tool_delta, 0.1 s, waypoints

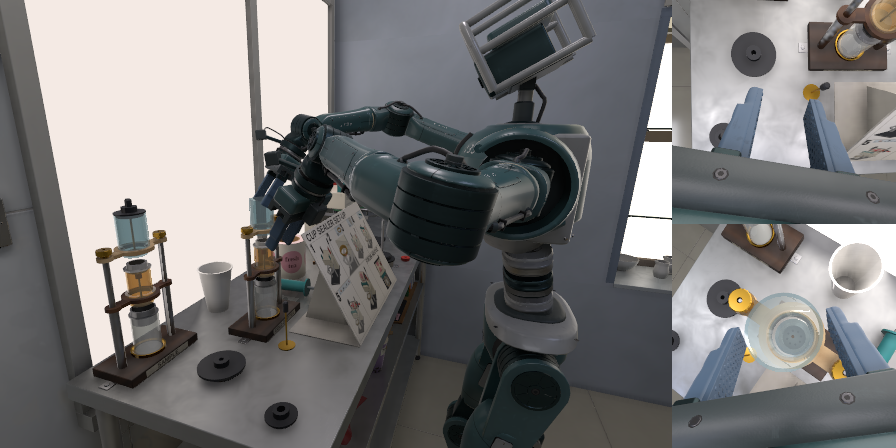R -181 175 899, -51 82 -24, -42 0 91, 68. L -104 209 670, -46 84 28, 54 2 84, 36. Base. Camera 508, 0 26 97, 100 0 0

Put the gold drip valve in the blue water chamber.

R517509440500500500500 L491546577482493530501
